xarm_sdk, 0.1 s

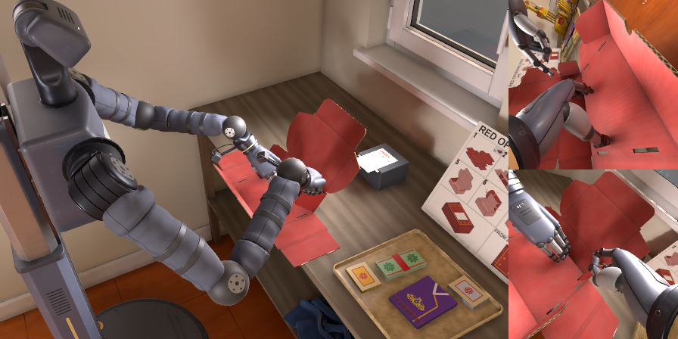R 577 -123 855, -2 17 -99, 90 43 5, 0, tips 33 78 95, 30 112 121, 5 40 64, -10 37 59, -22 37 55. L 571 43 776, 35 4 -93, -17 98 -3, 96, tips 15 10 122, 21 -101 126, 4 -106 125, -12 -107 122, -28 -104 102. Base. Camera 24 -1022 1808, 32 71 -63, 89 -45 -5
right.set_servo_cartesian([577.0, -123.0, 855.4, 177.0, -9.4, 116.0])
right.set_gripper_position(0)
right.move_thumb(32.5, 78.0, 94.7)
right.move_index(29.7, 111.6, 121.1)
right.move_middle(5.5, 39.7, 64.0)
right.move_ring(-10.4, 37.1, 58.7)
right.move_little(-22.2, 37.4, 54.7)
left.set_servo_cartesian([571.5, 42.8, 775.9, -178.3, 20.7, -169.4])
left.set_gripper_position(850)
left.move_thumb(15.4, 10.4, 121.8)
left.move_index(20.8, -100.7, 125.6)
left.move_middle(3.8, -105.9, 125.1)
left.move_ring(-12.5, -106.9, 121.5)
left.move_little(-28.3, -104.1, 102.4)
base.move(0.0, 0.0, 0.0)

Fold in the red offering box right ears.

right.set_servo_cartesian([585.7, -175.0, 854.8, 177.4, -23.4, 119.5])
right.move_thumb(32.4, 78.1, 94.5)
right.move_index(28.6, 110.6, 121.1)
right.move_ring(-10.5, 37.1, 58.7)
right.move_little(-22.0, 37.3, 54.9)
left.set_servo_cartesian([571.6, 46.9, 757.8, -180.2, 20.1, -169.9])
left.set_gripper_position(745)
left.move_thumb(19.3, 8.8, 122.2)
left.move_index(23.0, -90.8, 127.5)
left.move_middle(3.9, -106.1, 125.0)
left.move_ring(-12.4, -106.8, 121.7)
left.move_little(-28.0, -103.4, 103.0)
